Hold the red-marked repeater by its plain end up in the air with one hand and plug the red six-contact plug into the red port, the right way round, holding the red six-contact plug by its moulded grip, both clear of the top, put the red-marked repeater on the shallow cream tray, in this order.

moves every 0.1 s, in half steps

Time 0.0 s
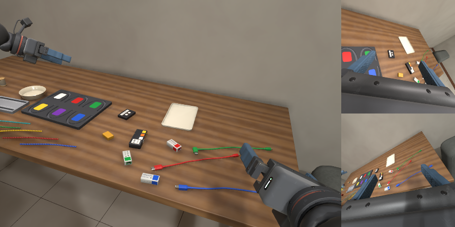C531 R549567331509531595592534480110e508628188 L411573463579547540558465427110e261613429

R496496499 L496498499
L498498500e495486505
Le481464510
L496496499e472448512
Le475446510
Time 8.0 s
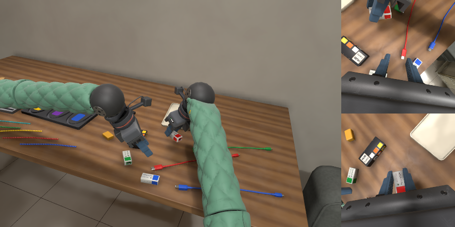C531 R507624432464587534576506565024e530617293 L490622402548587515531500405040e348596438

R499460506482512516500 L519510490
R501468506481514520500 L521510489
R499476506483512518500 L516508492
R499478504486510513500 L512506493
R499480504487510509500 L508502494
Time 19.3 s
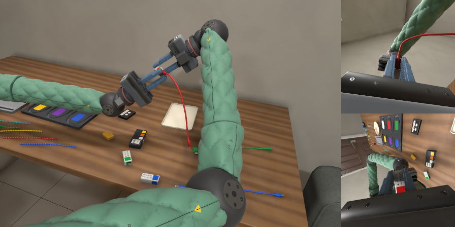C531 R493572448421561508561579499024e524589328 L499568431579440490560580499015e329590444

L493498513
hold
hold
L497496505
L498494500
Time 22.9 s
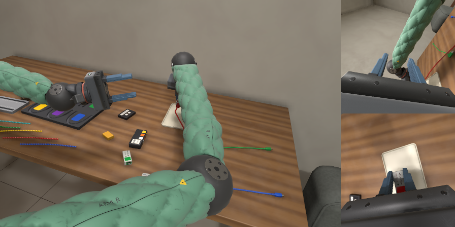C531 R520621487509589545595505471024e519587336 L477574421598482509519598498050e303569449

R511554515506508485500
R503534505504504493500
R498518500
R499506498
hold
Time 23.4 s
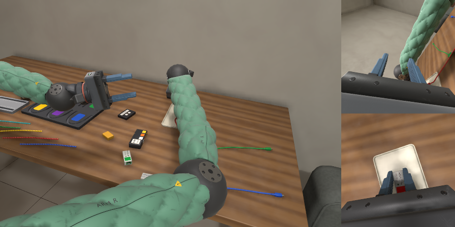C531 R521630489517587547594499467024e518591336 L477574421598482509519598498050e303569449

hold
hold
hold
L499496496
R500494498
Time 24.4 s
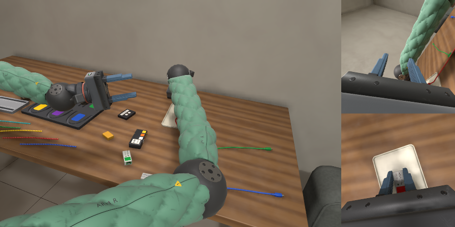C531 R522630489517587547594500467024e518591336 L477574420598482509519598498050e303569449

R499508496
R499516496
R499520496498500500500
R497516497
R497508497
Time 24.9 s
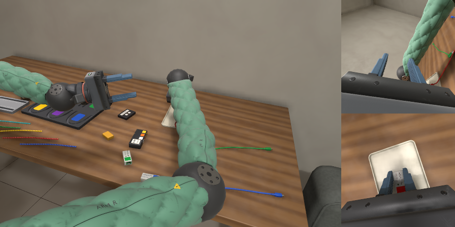C531 R522635489517587546594499467024e517593336 L477574421598482509519598498050e303569449

R499502498
hold
hold
hold
R498496500500500500540
R498496500500500500540
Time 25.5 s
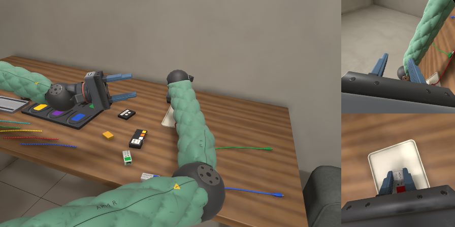C531 R522635489517587546594499467030e517593336 L477574420598482509519598498050e303569449

R499496498500500500540
R499496498500500500527
hold
hold
R499492498
R499482498
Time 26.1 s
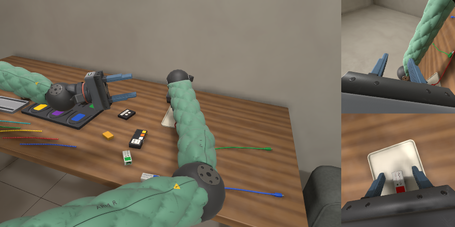C531 R522635489517587546594499467068e517593336 L477574421598482509519598498050e303569449

R497462495
R496438491
R495420486
R491410479
R489414477
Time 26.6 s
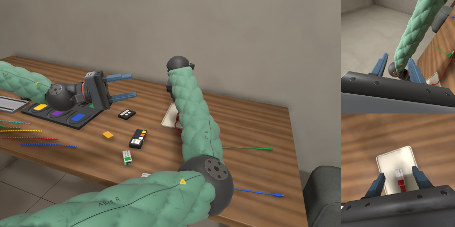C531 R521621486517587546594499467068e521586334 L477574420598481509519598498050e303569449

R491422477
R492436482
R493456486
R494476492
hold
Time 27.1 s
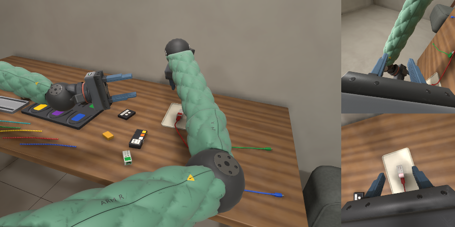C531 R519605482517587546594499467068e523580332 L477574420598481509519598498050e303569449

R499494498
R499496498
hold
hold
hold
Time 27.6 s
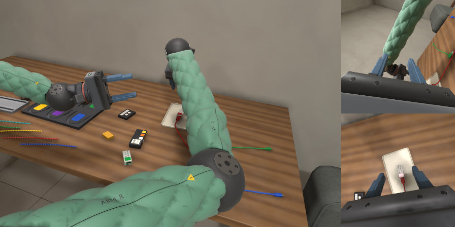C531 R519605482517587546594499467068e524580332 L477574420598482509519598498050e303569449

hold
hold
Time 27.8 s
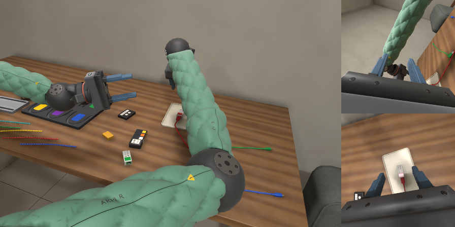C531 R519605482517587546594499467068e524580332 L477574420598482509519598498050e303569449

hold
hold
R499496498
done
